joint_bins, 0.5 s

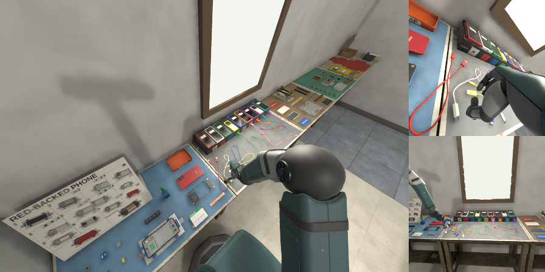R joints -54 41 123 -21 0, 339 415 53, 0 0 -100, 58 81 0, 10, tips 17 29 105, 18 65 106, 6 44 73. Torso joints 698. Base. Head 52 50. Camera -13 234 825, 40 51 -77, 79 -62 0

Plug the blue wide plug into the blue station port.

138 157 50 178 129 6 128 123 131 128 133 131 128 128 130 128 128 128 128 128 128
